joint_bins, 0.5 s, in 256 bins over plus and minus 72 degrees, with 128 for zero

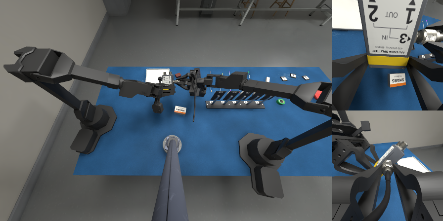R joints 54 13 108 104 29 57, 304 30 180, 9 93 -35, 99 -7 8, 19. L joints 74 3 115 -51 40 -69, 278 77 135, 61 -32 -72, -7 -93 36, 60. Camera -99 12 647, 43 9 -90, 20 -98 0

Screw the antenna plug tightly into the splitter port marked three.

128 128 128 128 128 130 132 128 128 128 128 128 128 212
